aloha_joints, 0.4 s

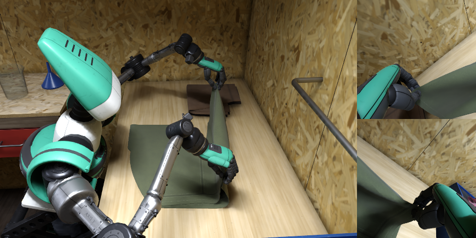R joints 104 55 -62 122 -121 93 -118, 561 -168 125, 13 -1 -99, 99 -6 13, 0, tips 16 46 121, 20 61 125, 4 59 125, -12 54 122, -27 57 109. L joints 120 61 -67 105 75 -86 39, 596 246 216, 14 -1 -99, -99 6 -14, 0, tips 15 -46 121, 17 -60 126, 4 -57 125, -12 -52 122, -28 -55 109. Torso joints 106. Base. Camera 412 -841 773, 2 84 -54, 100 -4 -2
[2.093, 1.065, -1.171, 1.838, 1.301, -1.494, 0.679, 0.00, 0.015, -0.046, 0.121, 0.017, -0.060, 0.126, 0.004, -0.057, 0.125, -0.012, -0.052, 0.122, -0.028, -0.055, 0.109, 1.812, 0.958, -1.086, 2.122, -2.118, 1.631, -2.060, 0.00, 0.016, 0.046, 0.121, 0.020, 0.061, 0.125, 0.004, 0.059, 0.125, -0.012, 0.054, 0.122, -0.027, 0.057, 0.109, 0.106, 0.000, 0.000, 0.000]

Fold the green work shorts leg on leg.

[2.100, 1.100, -1.148, 1.893, 1.325, -1.523, 0.696, 0.00, 0.019, -0.070, 0.108, 0.019, -0.038, 0.117, 0.004, -0.050, 0.121, -0.012, -0.052, 0.122, -0.028, -0.055, 0.109, 1.818, 0.966, -1.077, 2.151, -2.108, 1.652, -2.042, 0.00, 0.019, 0.068, 0.108, 0.020, 0.041, 0.117, 0.005, 0.051, 0.121, -0.012, 0.054, 0.122, -0.027, 0.057, 0.109, 0.106, 0.000, 0.000, 0.000]
